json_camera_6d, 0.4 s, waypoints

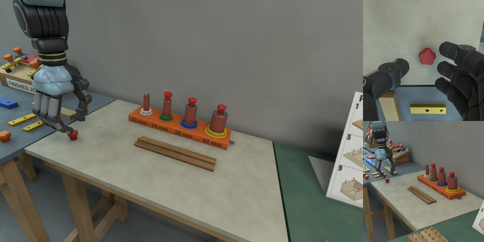R -346 -3 565, -8 85 53, -44 44 -78, 41, tips 0 -33 176, 30 30 178, 0 31 178, -30 31 178. Camera 384, 12 -86 -49
{"arm": {"position": [-0.346, -0.003, 0.565], "rotation": [0.895, 0.297, -0.332, -0.437, 0.444, -0.782], "gripper": 0.041, "thumb": [0.000, -0.033, 0.176], "index": [0.030, 0.030, 0.178], "middle": [0.000, 0.031, 0.178], "ring": [-0.030, 0.031, 0.178]}}

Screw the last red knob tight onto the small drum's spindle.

{"arm": {"position": [-0.350, 0.013, 0.571], "rotation": [0.902, 0.290, -0.319, -0.423, 0.449, -0.787], "gripper": 0.041, "thumb": [0.000, -0.033, 0.176], "index": [0.030, 0.030, 0.178], "middle": [0.000, 0.031, 0.178], "ring": [-0.030, 0.030, 0.178]}}
